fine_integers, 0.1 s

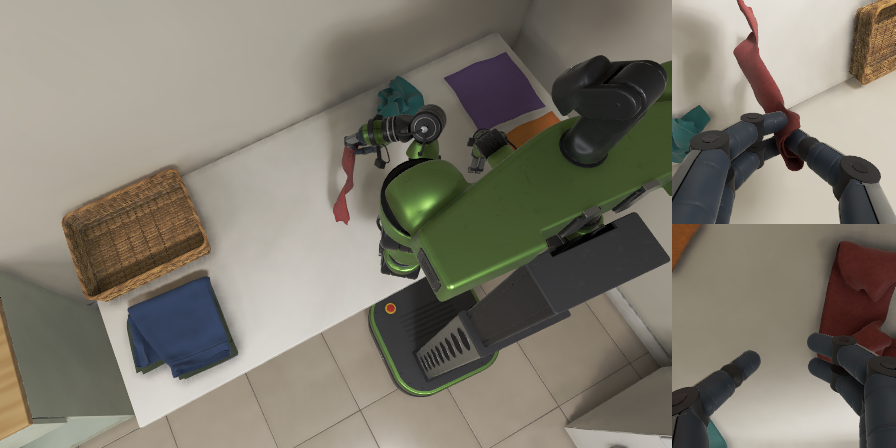R 394 -247 102, 0 0 -100, -86 51 0, 39, tips 0 -28 145, 12 27 147, -12 27 147. L 423 185 461, 38 32 -87, 25 87 43, 0, tips 0 5 144, 12 -6 146, -12 -5 147. Base. Camera -159 455 1560, 34 -12 -93, -40 -92 -3
39353,-24651,10153,-15498,27311,16,3881,0,-2848,14542,1151,2742,14676,-1152,2744,14686,42309,18491,46120,4657,27159,5651,0,0,548,14430,1151,-600,14561,-1151,-493,14663,0,0,0

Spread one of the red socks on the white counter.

39351,-24657,10155,-15500,27315,8,3896,0,-2855,14537,1151,2747,14699,-1151,2779,14694,42614,15208,45917,5256,26547,4772,0,0,-2360,12476,1151,1709,13321,-1152,2026,13204,6,8,1
